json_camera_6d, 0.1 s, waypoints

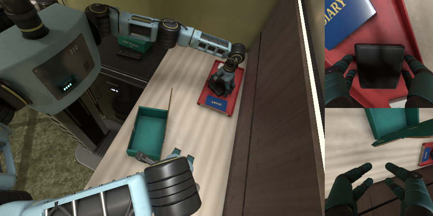R 37 171 433, 11 28 95, 46 -86 20, 25, tips 19 -21 131, 19 21 131, -19 21 131, -19 -21 131. L 315 -118 866, -1 52 86, -57 -71 42, 104, tips 19 60 132, 19 -60 131, -19 -60 131, -19 60 131. Base. Camera 1534, 4 -54 -84
{"right": {"position": [0.037, 0.171, 0.433], "rotation": [-0.880, -0.418, 0.224, 0.462, -0.864, 0.201], "gripper": 0.025, "thumb": [0.019, -0.021, 0.131], "index": [0.019, 0.021, 0.131], "middle": [-0.019, 0.021, 0.131], "ring": [-0.019, -0.021, 0.131]}, "left": {"position": [0.315, -0.118, 0.866], "rotation": [-0.823, 0.479, -0.304, -0.567, -0.709, 0.419], "gripper": 0.104, "thumb": [0.019, 0.060, 0.132], "index": [0.019, -0.060, 0.131], "middle": [-0.019, -0.060, 0.131], "ring": [-0.019, 0.060, 0.131]}, "base": [0.000, 0.000, 0.000]}

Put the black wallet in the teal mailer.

{"right": {"position": [0.037, 0.171, 0.433], "rotation": [-0.885, -0.412, 0.218, 0.455, -0.865, 0.213], "gripper": 0.024, "thumb": [0.019, -0.020, 0.131], "index": [0.019, 0.020, 0.132], "middle": [-0.019, 0.020, 0.132], "ring": [-0.019, -0.020, 0.131]}, "left": {"position": [0.315, -0.118, 0.867], "rotation": [-0.823, 0.480, -0.303, -0.567, -0.709, 0.419], "gripper": 0.104, "thumb": [0.019, 0.060, 0.132], "index": [0.019, -0.060, 0.131], "middle": [-0.019, -0.060, 0.131], "ring": [-0.019, 0.060, 0.131]}, "base": [0.000, 0.000, 0.000]}
